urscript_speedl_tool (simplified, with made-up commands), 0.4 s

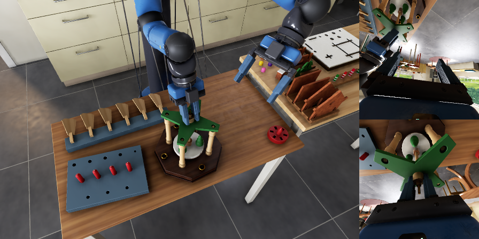R 31 578 450, 15 94 -30, 89 0 45, 25. L 192 437 438, -51 72 -47, 68 0 -73, 94. Base. Camera 1512, -1 79 61, 100 1 0

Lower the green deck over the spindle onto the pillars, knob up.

right: speedl(in_tool([0.020, 0.000, 0.051, 0.00, 0.00, 0.00]), a=5)
right: rq_move(252)
left: speedl(in_tool([0.000, 0.000, 0.000, 0.00, 0.00, 0.00]), a=5)
left: rq_move(0)
set_base([0.000, 0.000, 0.000])
